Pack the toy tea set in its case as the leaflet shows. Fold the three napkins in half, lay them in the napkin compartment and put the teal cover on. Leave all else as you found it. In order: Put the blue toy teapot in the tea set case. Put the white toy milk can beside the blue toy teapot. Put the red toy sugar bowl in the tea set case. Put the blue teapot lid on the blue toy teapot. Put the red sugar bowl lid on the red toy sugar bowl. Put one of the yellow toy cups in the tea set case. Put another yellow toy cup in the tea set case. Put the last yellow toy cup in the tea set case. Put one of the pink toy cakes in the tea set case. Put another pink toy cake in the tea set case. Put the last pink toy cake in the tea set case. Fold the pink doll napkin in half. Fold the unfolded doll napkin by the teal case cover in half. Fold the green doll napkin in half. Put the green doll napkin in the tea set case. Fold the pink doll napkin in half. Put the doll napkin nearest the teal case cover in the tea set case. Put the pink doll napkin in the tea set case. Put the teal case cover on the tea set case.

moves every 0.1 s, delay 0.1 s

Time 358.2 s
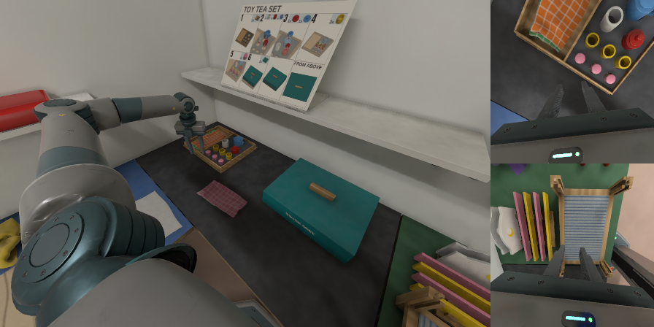C542 R627601235498600502422500438036e645547152 L440632418501600508600500492048e384551351 E538542

L519507454498520501500
L520508454497520501496
L520507455497520500500
L519507454497520500500
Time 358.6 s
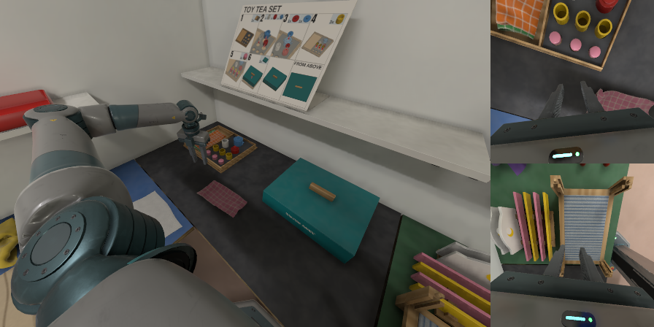C542 R627601235498600502422500438036e645547152 L447635402500600505595501467044e380553348 E538542

L519507454498520500500
L519508454498520500496
L518509459498519500500
L515512464497516499500
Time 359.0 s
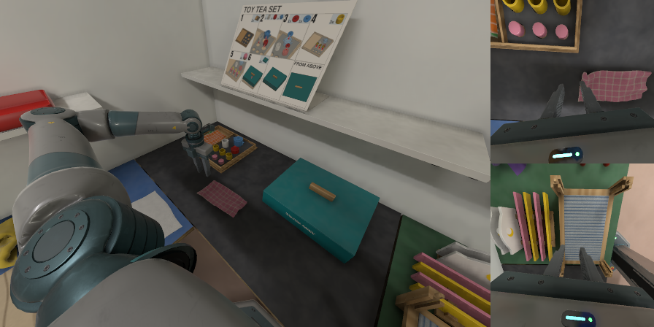C542 R627601235498600502422500438036e645547152 L453638386501600503583501445040e378555346 E538542

L511516473498513499500e504498504
L507519481498509499500e503498504
L504517488499506499500e503499504
L503514491499504499500e502501503
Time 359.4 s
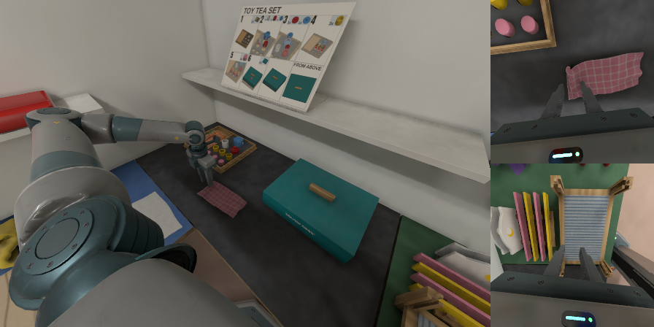C542 R627601235498600502422500438036e645548152 L457645377502600501574499433040e379555347 E538542

L502507495e501501502
Le500500501
hold
hold
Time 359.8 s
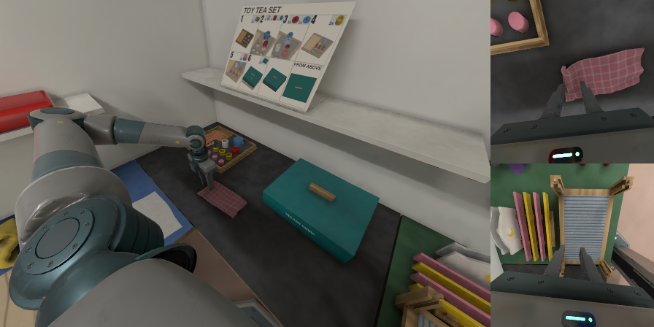C542 R627601235498600502422500438036e645547152 L458648375502600500572498431040e379555348 E538542

hold
hold
hold
L499500500
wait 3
L500500499
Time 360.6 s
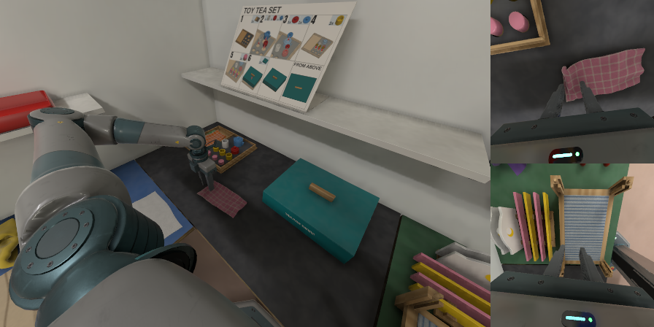C542 R627601235498600502422500438036e645547152 L457648375502600500572498431040e379555348 E538542

L500502499
L499504499
L498506499
L498507499500501500500
L499508499
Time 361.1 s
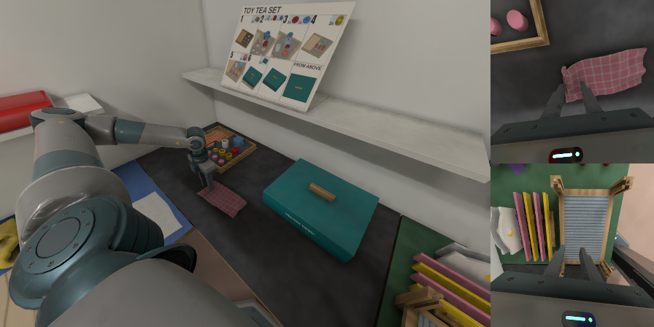C542 R627601235498600502422500438036e645547152 L457650375502600500572498431040e380555348 E538542

L499508499
L499507498
L499506498
L499504499
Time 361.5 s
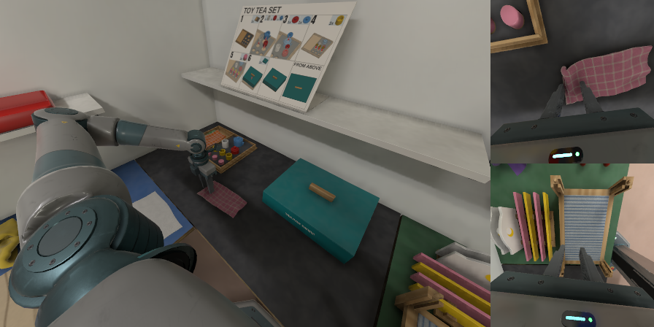C542 R627601235498600502422500438036e645547152 L457653375502600500571498430040e380556348 E538542

hold
hold
hold
L500501499500500499496
L501501498500500499491
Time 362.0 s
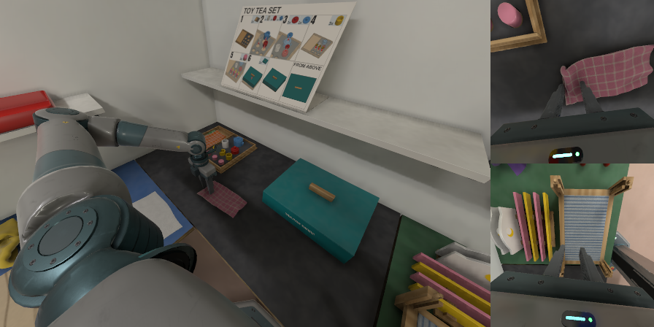C542 R627601235498600502422500438036e645547152 L457654375502600500571499430040e380556349 E538542

hold
L502501497500500500497
L503501496
L503501496499500500495
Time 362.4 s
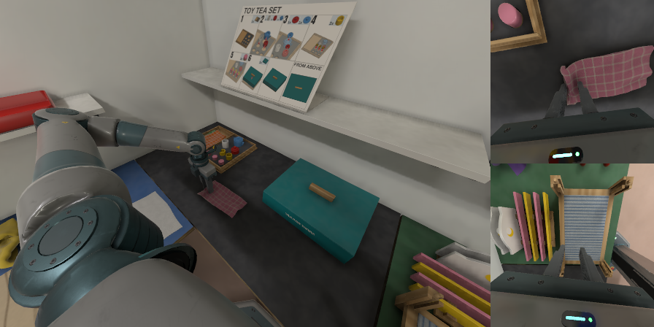C542 R627601235498600502422500438036e646547152 L457654375502600501571499430028e380556349 E538542

L502501496
L502501497500500499496
L502501496500500499500
L502501496500500499496
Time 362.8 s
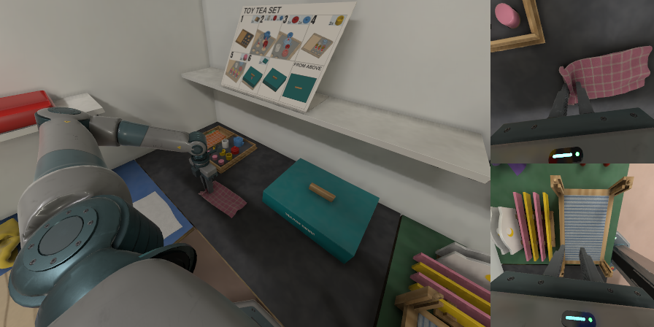C542 R627601235498600502422500438036e645547152 L458654374502600500571499430020e381556349 E538542

L502501496
L502501497499500500496
L502501497
L502501497500500500497
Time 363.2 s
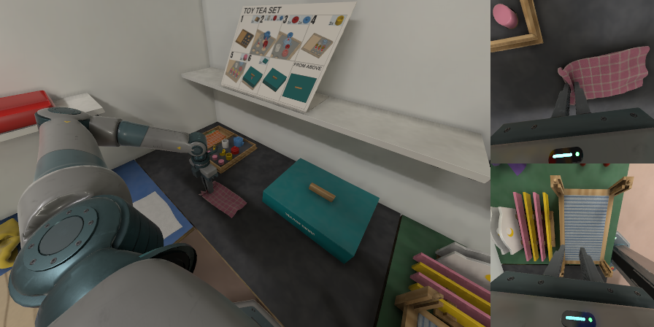C542 R627601235498600502422500438036e645547152 L458654374502600500571499430012e381556349 E538542

L502501496500500499500
L502501496500500499497
L502501496
hold
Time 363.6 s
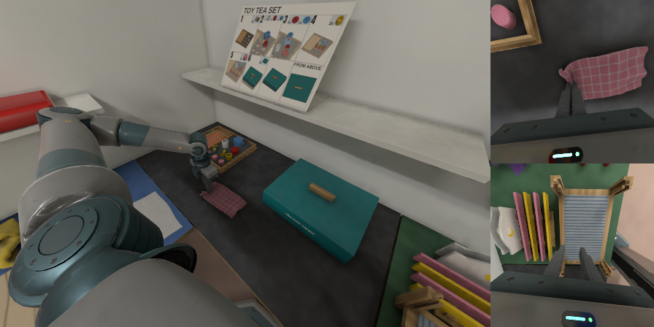C542 R627601235498600502422500438036e645547152 L459654373502600500571499430003e381556350 E538542

L502501497
L502501497
L502501497
hold
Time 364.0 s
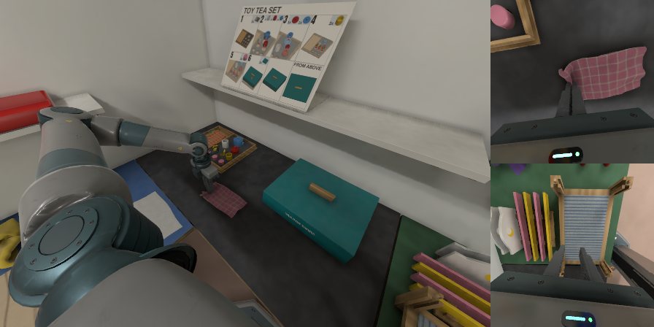C542 R627601235498600502422500438036e645547152 L460654373502600500571499430003e382556350 E538542

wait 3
L500500498
L500498498
L500495498
L500492498
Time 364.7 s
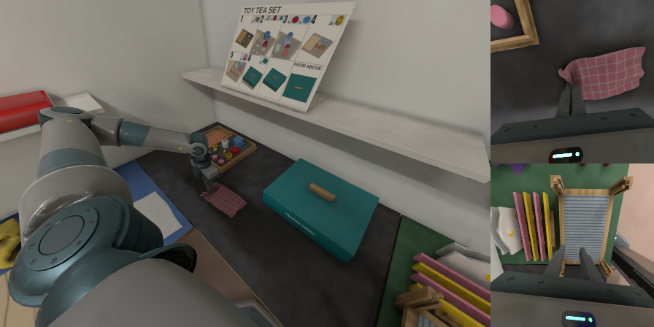C542 R627601235498600502422500438036e645547152 L460653372503600500571498430003e382556350 E538542

L501487498501500500500
L501483498
L501479498501500500500
L501479498501500500500
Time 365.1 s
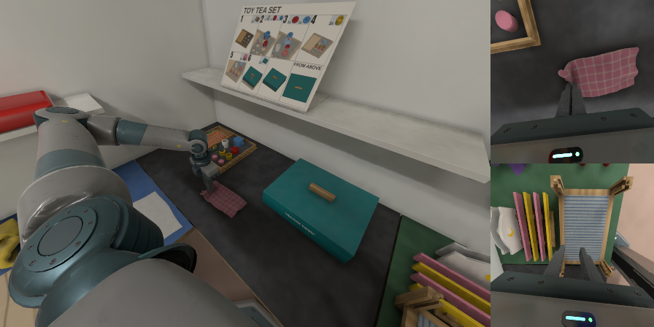C542 R627601235498600502422500438036e645547152 L460649372503600501571499430003e381555349 E538542

L501483498501500500500
L501487498501500500500
L500492499
hold
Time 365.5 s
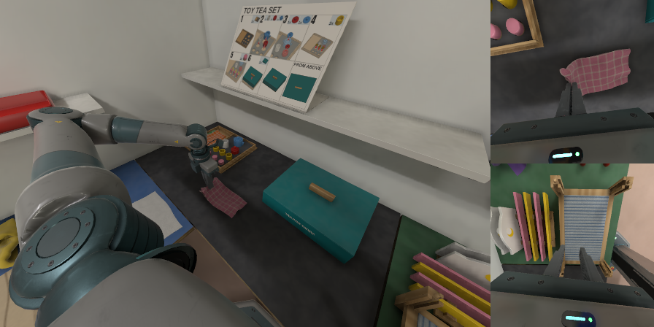C542 R627601235498600502422500438036e645547152 L461643371503600502571500430003e379555348 E538542

hold
hold
L501494499
L502488498501500500500
L504481496
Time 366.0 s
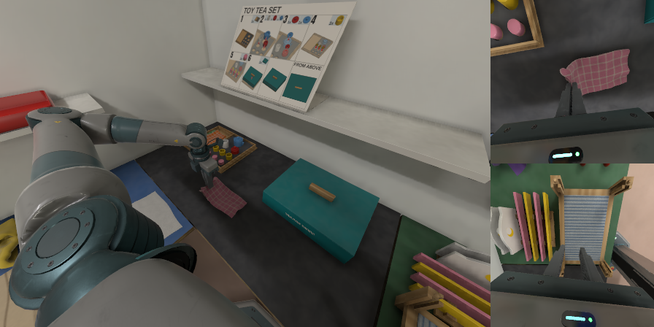C542 R627601235498600502422500438036e645547152 L461642371503600502571500430003e379555348 E538542

L505476495501500499500
L505472495501500499500
L506470495501500499500
L506471495501500499500
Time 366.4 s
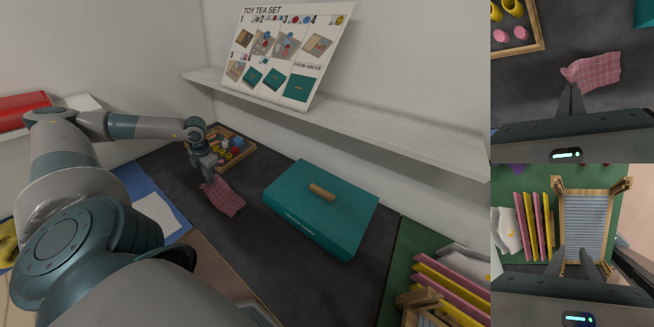C542 R627601235498600502422500438036e645547152 L462634370504600504571500430003e378554347 E538542

L506471496501500499500
L505469497502500498500
L503468497
L502467498502500498500
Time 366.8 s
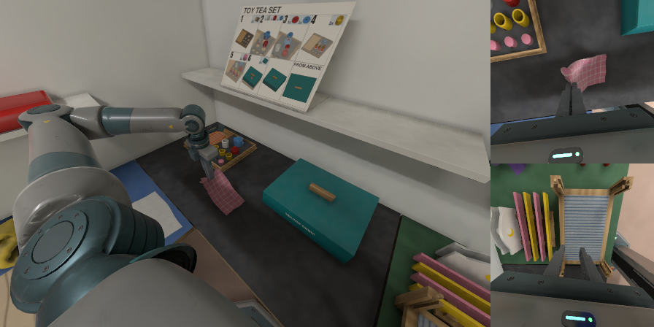C542 R627601235498600502422500438036e645547152 L465624369505600505571500430003e378553347 E538542

L502466498502500498500
L502466499502499498500
L501466499502499498500
L498468502502498498500
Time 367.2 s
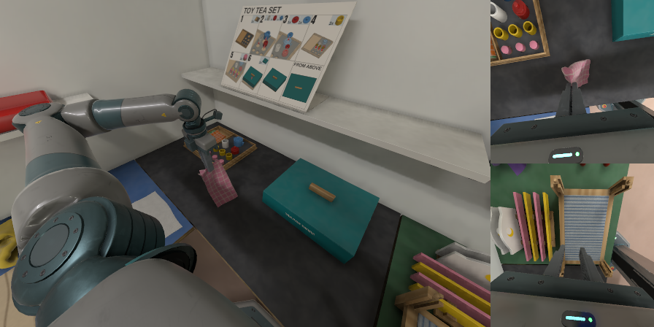C542 R627601235498600502422500438036e645547152 L466612368508599508572500430003e377552346 E538542

L494470506502497498500
L488473513502494499500
L483475518502491499500
L480477521502490499500
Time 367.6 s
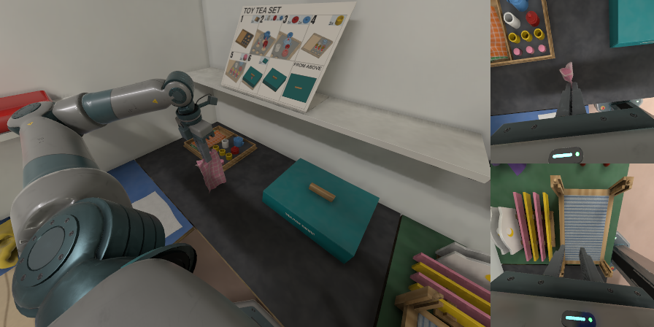C542 R627601235498600502422500438036e645547152 L464601371510599511574500433003e376551345 E538542

L479478522501489499500
L478483521501487499500
L478488521501484500500
L477493521502482501500
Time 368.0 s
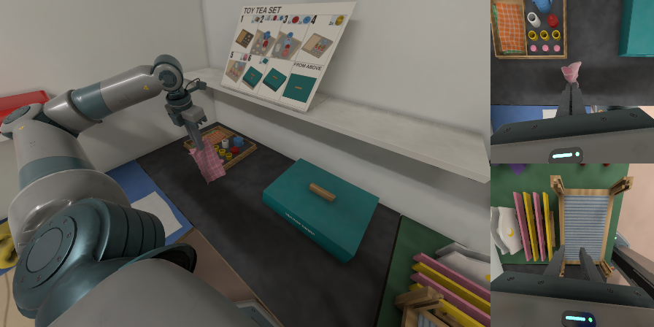C542 R627601235498600502422500438036e645547152 L457593379510599514583499444003e374552342 E538542

L478496521502480501500
L477498521502479500500
L477498520501479500500
Re501500501 L477498520502479500500e499505499
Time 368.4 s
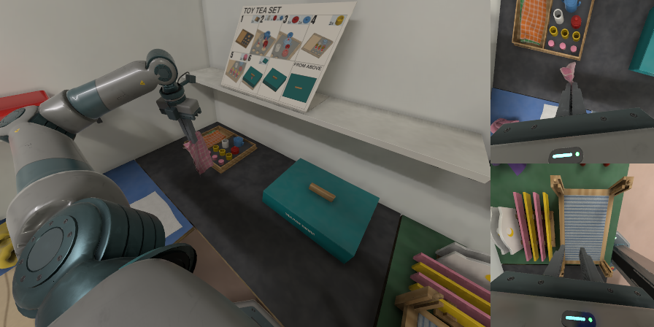C542 R627601235498600502422500438036e645547152 L449591387506598517594500466003e373553340 E538542

L478498520502479500500
L478498521502479500500
L478498521502479500500
L478498521502479499500
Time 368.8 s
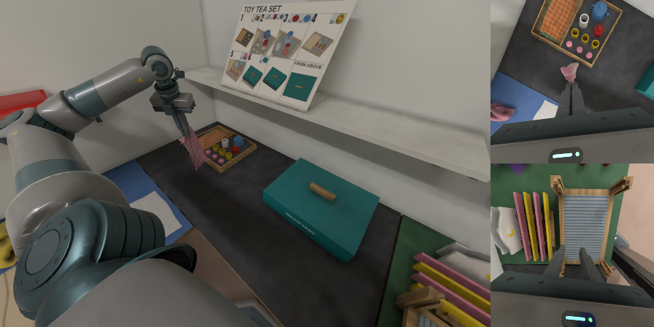C542 R627600235498600502422500438036e645547152 L441590395502598519600500491003e372553340 E538542

L478499521501479499500
L479499521501479499500
L479499521501479499500
L479499521502479499500
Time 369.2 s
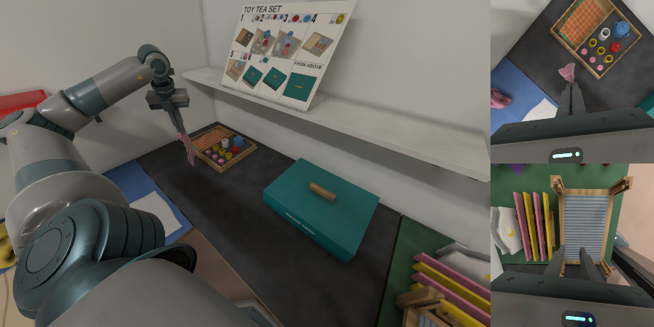C542 R627600235498600502422500438036e645547152 L433590403498598520598498518003e372553340 E538542

L479499521502479499500
L479498522502479499500
L479498522502480499500
L481499525502482498500
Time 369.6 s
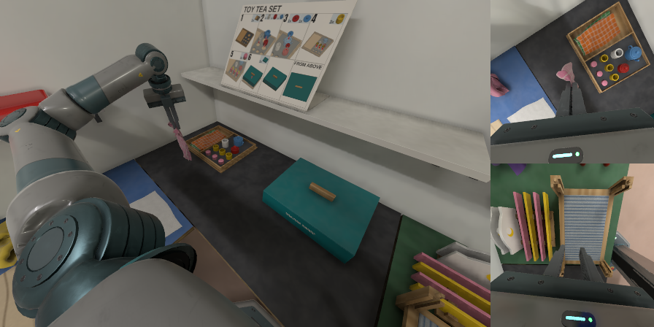C542 R627600235498600502422500438036e645547152 L426590411494598520590496543003e373553341 E538542

L483499528503485498500
L485499532503488497500
L486498534504489497500
L486499534503490497500e510491510
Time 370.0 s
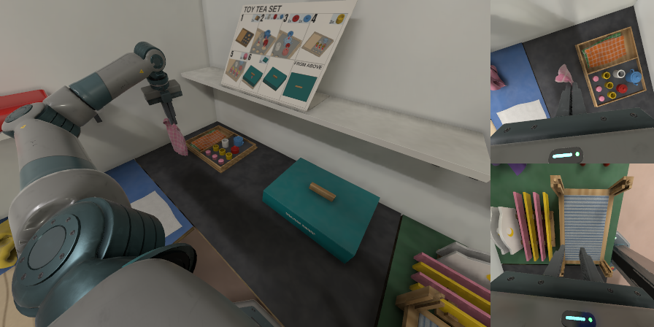C542 R627600235498600502422500438036e645547152 L420590421493597521580493560003e375551343 E538542

Re500502501 L487499533503490497500e511491511
L489499528503492498500e510492509
L491498521503494498500e508496507
L495498512e505497504
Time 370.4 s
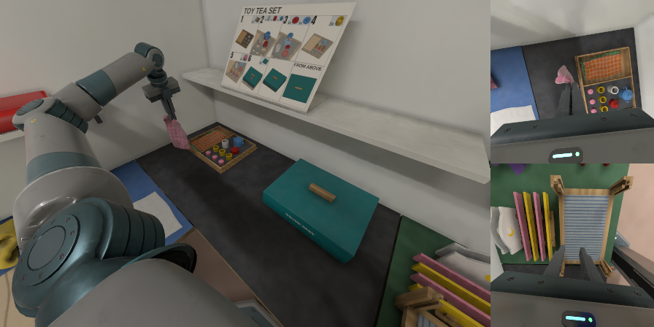C542 R627601235498600502422500438036e646548152 L415591433494597523571488569003e379550347 E538542

L497498504501498500500e502499502
L500498500e502498500
hold
L501498499501500500500
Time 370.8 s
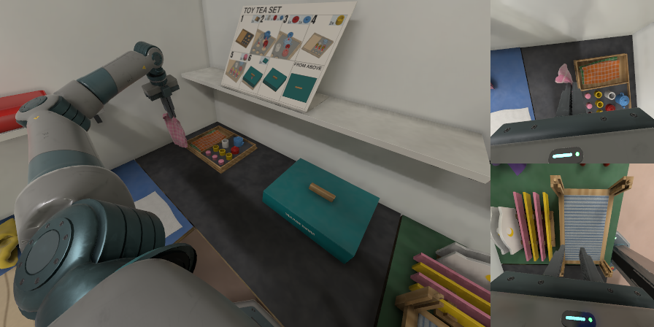C542 R627601235498600502422500438036e646548152 L414591437494597524569487572003e380549348 E538542

hold
hold
hold
hold
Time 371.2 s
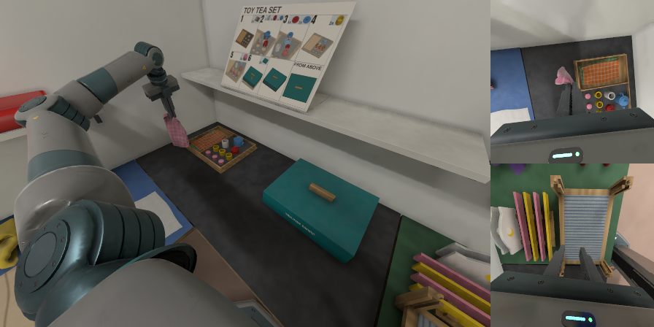C542 R627601235498600502422500438036e646548152 L414591437494597524569486571003e380549348 E538542

hold
hold
hold
hold
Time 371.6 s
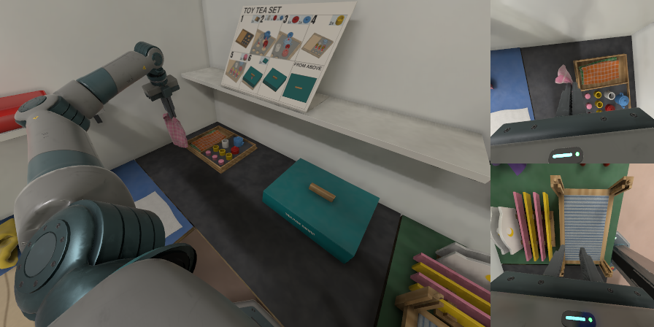C542 R627601235498600502422500438036e646548152 L414591437494597525569486571003e380549348 E538542

hold
hold
hold
hold
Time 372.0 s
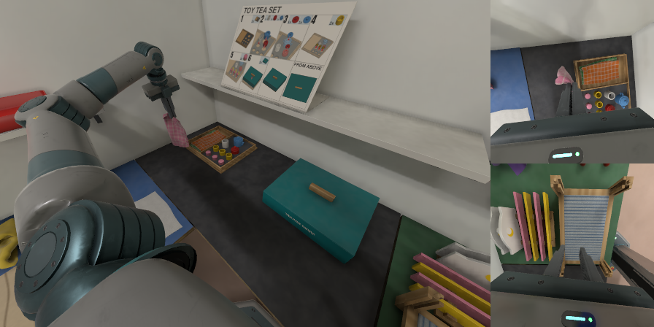C542 R627601235498600502422500438036e646548152 L414591437494597524569486571003e380549348 E538542

hold
hold
hold
hold
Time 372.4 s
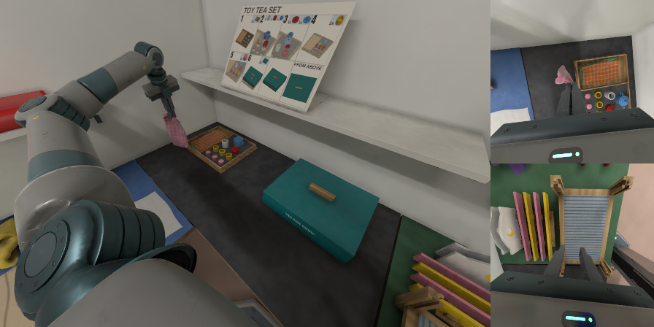C542 R627601235498600502422500438036e646548152 L414591437494597524569486571003e380549348 E538542

hold
hold
L504499504501500498500
L509499511503500496500
L515499519505500494500
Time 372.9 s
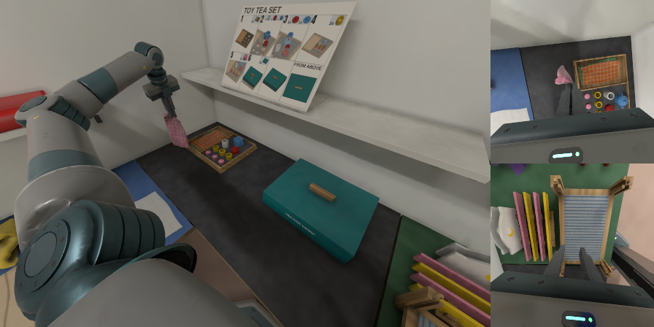C542 R627601235498600502422500438036e646548152 L415591438495597525568485571003e380549348 E538542

L520499526507501492500
L522499529508501491500
L523500530509501490500
L524499530509500490500
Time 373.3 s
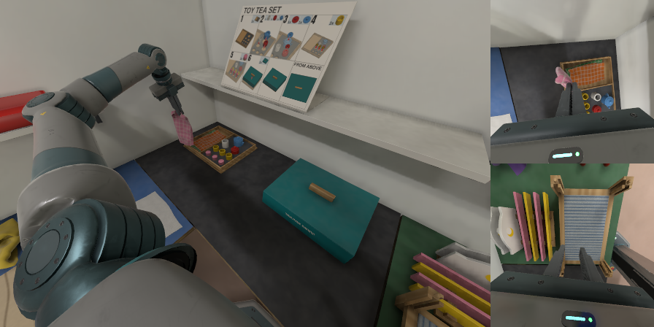C542 R627601235498600502422500438036e646548152 L422591447505595532567473569003e383547350 E538542

L523500529510500489500
L524501528512501487500
L524503526513502486500
L524503526514502485500
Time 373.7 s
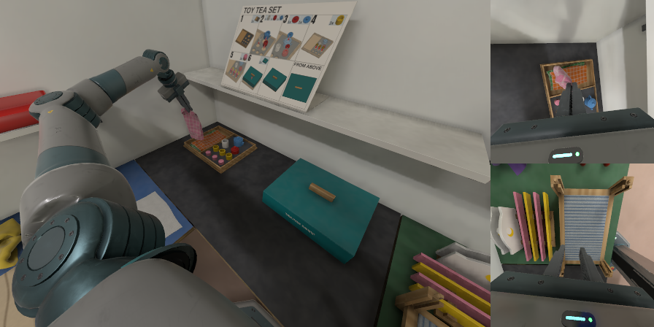C542 R627601235498600502422500438036e645548152 L431592458518588543562455564003e385547352 E538542

L525502525514502484500
L525502525514501484500
L525502525514502484500
L524503525514502484500
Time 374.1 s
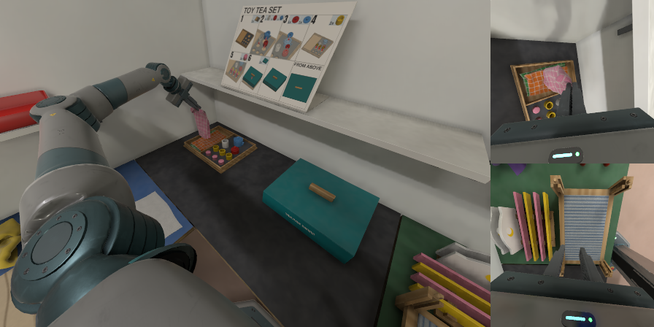C542 R627601235498600502422500438036e646548152 L440594468535575556553435554002e384550351 E538542

L523503524514502484500
L522503522513503485500
L521502521512504486500
L520502520512504487500
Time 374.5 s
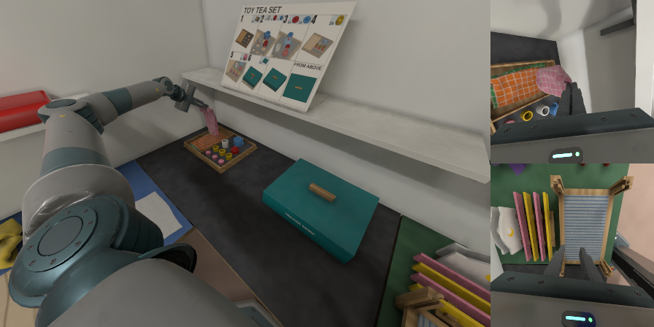C542 R627601235498600502422500438036e646548152 L449595476550557565540418541002e385552353 E538542

L520502520512504487500e514509512
L520502520511503487500
L518501520511503487500
L516502516509503489500
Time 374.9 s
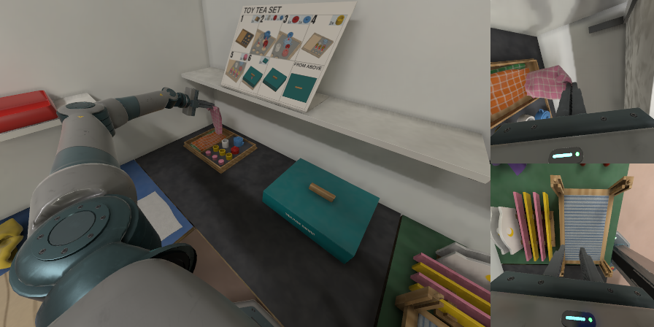C542 R627601235498600502422500438036e646548152 L457596484561539569528408528002e390555357 E538542

L512502512508502492500
L507499506505501495500
hold
hold
